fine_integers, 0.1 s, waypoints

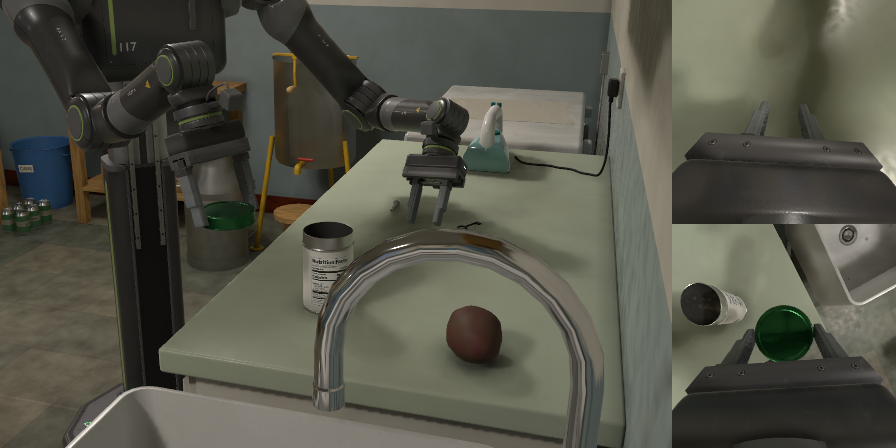R 700 -79 182, 32 12 -94, 35 -94 0, 84. L 557 363 56, 40 -48 -78, -84 -53 -10, 42. Camera 1731 -451 549, -83 44 -34, 47 88 0
70024,-7865,18205,-29841,-5331,-5283,8352,55676,36327,5567,23923,-13836,9061,4209

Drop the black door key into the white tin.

69994,-7877,18266,-29838,-5327,-5279,7000,54374,40930,4870,23873,-15374,7169,4209
